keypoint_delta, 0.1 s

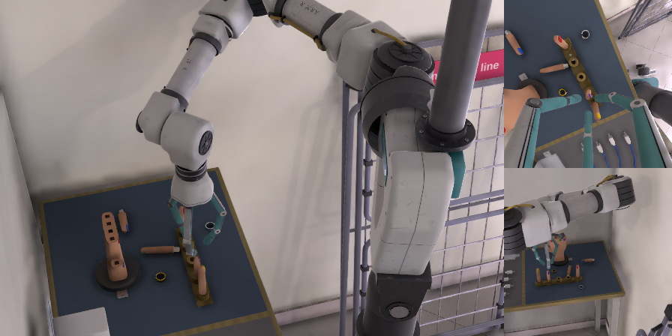R -115 1235 1108, -1 100 0, 76 1 -65, 30, tips 0 -21 199, 19 11 200, -18 10 200. Base. Camera 1357, 0 68 73, 100 0 0

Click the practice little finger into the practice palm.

R498499493504500498497500504t500500500i501500500m500500500 B497513500
